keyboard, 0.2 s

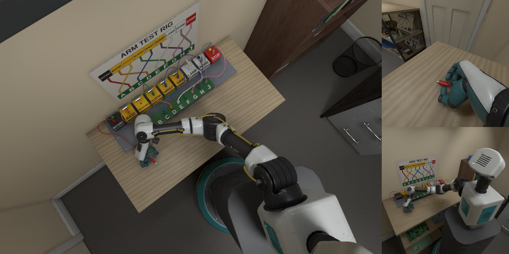R -182 1091 42, 41 85 -34, -64 0 -77, 12, tips 18 28 107, 18 65 108, 6 44 74, -10 40 66, -22 39 60. Base. Camera 1096, 1 98 19, 100 -1 0

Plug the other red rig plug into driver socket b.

> f10
